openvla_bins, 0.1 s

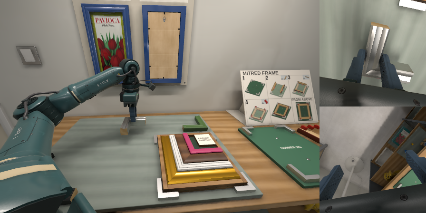R 461 57 -57, 0 92 40, -79 -24 56, 110. L -114 47 555, -1 91 41, 4 41 -91, 27. Base. Head 37 24. Camera 366, 0 -91 -40

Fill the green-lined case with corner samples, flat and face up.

128 128 128 128 128 128 255 147 131 122 129 102 115 37 128 128 128 128 128
